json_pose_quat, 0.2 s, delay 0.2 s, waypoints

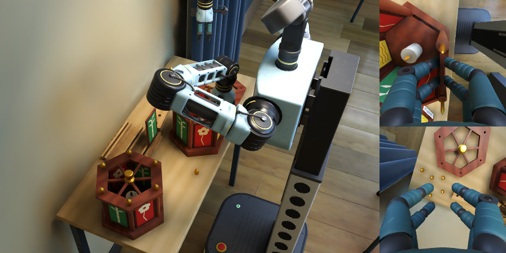R 443 -323 244, 0 0 -100, -43 90 0, 28, tips 19 -22 131, 19 22 131, -19 21 131, -19 -22 131. L 243 -7 151, 0 1 -100, -100 -2 0, 0, tips 18 6 130, 19 -9 130, -19 -8 130, -19 6 131. Base. Camera -65 1085 1285, 25 -64 -73, -92 -39 2
{"right": {"position": [0.443, -0.323, 0.244], "rotation": [0.000, -0.222, 0.975, 0.001], "gripper": 0.028, "thumb": [0.019, -0.022, 0.131], "index": [0.019, 0.022, 0.131], "middle": [-0.019, 0.021, 0.131], "ring": [-0.019, -0.022, 0.131]}, "left": {"position": [0.243, -0.007, 0.151], "rotation": [0.002, -0.712, 0.702, 0.005], "gripper": 0.000, "thumb": [0.018, 0.006, 0.130], "index": [0.019, -0.009, 0.130], "middle": [-0.019, -0.008, 0.130], "ring": [-0.019, 0.006, 0.131]}, "base": [0.000, 0.000, 0.000]}

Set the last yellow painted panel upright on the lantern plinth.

{"right": {"rotation": [0.001, -0.222, 0.975, 0.001], "thumb": [0.019, -0.022, 0.132], "index": [0.019, 0.021, 0.131], "ring": [-0.019, -0.021, 0.130]}, "left": {"position": [0.243, -0.008, 0.153], "rotation": [-0.001, -0.712, 0.702, 0.006], "gripper": 0.003, "thumb": [0.018, 0.010, 0.130], "index": [0.019, -0.012, 0.130], "middle": [-0.019, -0.012, 0.131], "ring": [-0.019, 0.010, 0.131]}}
